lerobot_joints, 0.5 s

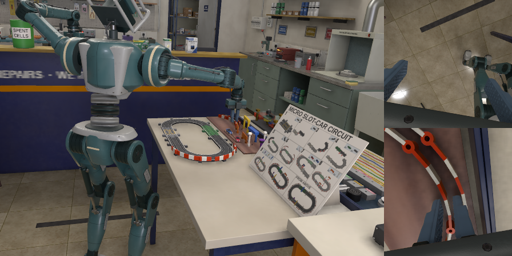R joints 75 59 -90 62 -91 75 -32, 511 -488 19, 0 0 -100, 57 -82 0, 16. L joints 13 129 -9 108 128 -85 8, 326 445 320, 0 0 -100, 0 -100 0, 110. Torso joints 431. Base. Camera -1300 -836 581, 90 30 -33, 33 -94 6
{"right_j1.pos": 74.9, "right_j2.pos": 58.9, "right_j3.pos": -89.8, "right_j4.pos": 62.1, "right_j5.pos": -91.0, "right_j6.pos": 75.2, "right_j7.pos": -31.6, "right_grip.pos": 14, "left_j1.pos": 12.7, "left_j2.pos": 128.8, "left_j3.pos": -8.9, "left_j4.pos": 107.5, "left_j5.pos": 128.0, "left_j6.pos": -84.9, "left_j7.pos": 8.3, "left_grip.pos": 100, "t1.pos": 431.4, "forward.pos": 0.0, "left.pos": 0.0, "turn_left.pos": 0.0}

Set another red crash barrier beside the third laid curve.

{"right_j1.pos": 74.9, "right_j2.pos": 58.9, "right_j3.pos": -89.8, "right_j4.pos": 62.1, "right_j5.pos": -91.0, "right_j6.pos": 75.2, "right_j7.pos": -31.6, "right_grip.pos": 0, "left_j1.pos": 12.7, "left_j2.pos": 128.8, "left_j3.pos": -8.9, "left_j4.pos": 107.5, "left_j5.pos": 128.0, "left_j6.pos": -84.9, "left_j7.pos": 8.3, "left_grip.pos": 100, "t1.pos": 431.4, "forward.pos": 0.0, "left.pos": -0.1, "turn_left.pos": 0.0}
